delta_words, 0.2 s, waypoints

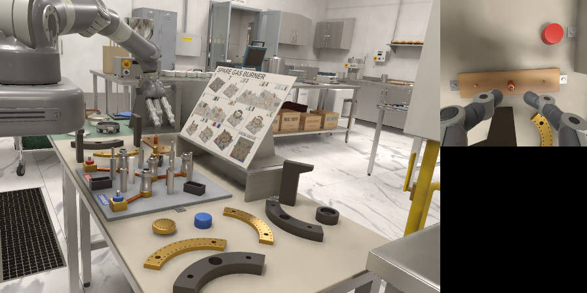R -245 300 1401, 15 99 1, 46 -6 -89, 30, tips 0 -28 175, 30 124 157, 0 25 178, -30 124 157. Base. Camera 405, 2 27 96, 100 -8 0

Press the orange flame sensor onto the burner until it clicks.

R right 0 tipaway 0 open 1t500500500i500500500m500500500r500500500 B500500500
